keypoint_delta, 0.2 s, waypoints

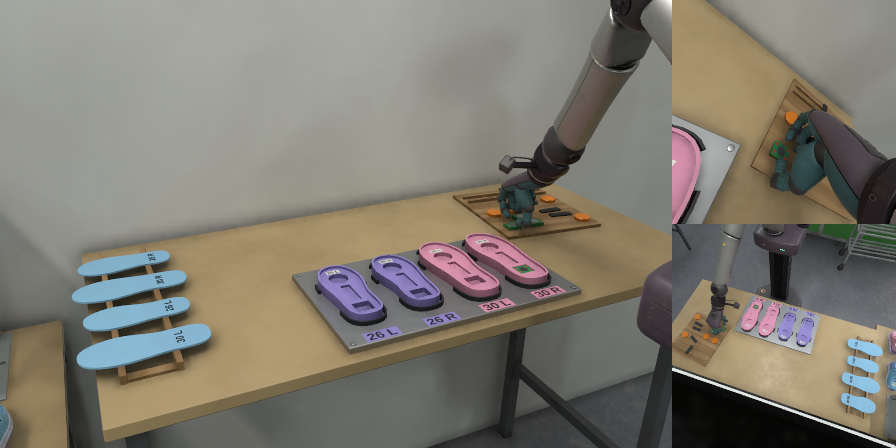R 379 536 1240, 0 100 0, -29 0 96, 18, tips 17 24 106, 17 70 108, 6 43 74, -10 40 66, -21 39 60. Base. Camera 555, 0 40 92, 100 1 0

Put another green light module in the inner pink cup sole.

R500503500501499496498499505t500500500i500500500m500500500r500500500l500500500 B500500500
